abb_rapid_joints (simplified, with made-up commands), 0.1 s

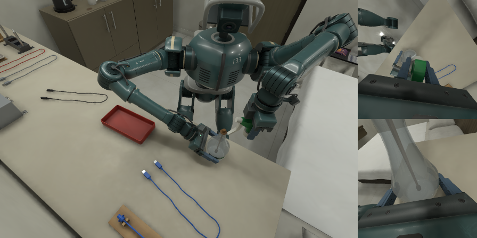R joints 106 42 -127 120 -51 0 139, 424 1 37, 24 85 -47, 96 -27 -1, 96. L joints 143 14 -128 85 -36 81 138, 451 71 217, -1 0 -100, 100 -1 -1, 33. Torso joints 247. Base. Camera 815 -160 704, -63 -1 -77, -5 100 3
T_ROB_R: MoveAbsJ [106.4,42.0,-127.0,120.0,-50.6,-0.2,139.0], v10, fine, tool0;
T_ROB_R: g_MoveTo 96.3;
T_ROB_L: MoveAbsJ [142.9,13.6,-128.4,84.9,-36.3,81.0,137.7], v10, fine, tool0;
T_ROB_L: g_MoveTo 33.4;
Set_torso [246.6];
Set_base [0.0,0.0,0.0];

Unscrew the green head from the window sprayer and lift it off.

T_ROB_R: MoveAbsJ [106.4,45.8,-123.6,121.7,-50.5,2.3,139.0], v200, fine, tool0;
T_ROB_R: g_MoveTo 102.1;
T_ROB_L: MoveAbsJ [139.5,20.8,-126.5,84.1,-43.1,84.9,130.6], v300, fine, tool0;
T_ROB_L: g_MoveTo 0.3;
Set_base [-0.2,0.1,0.0];
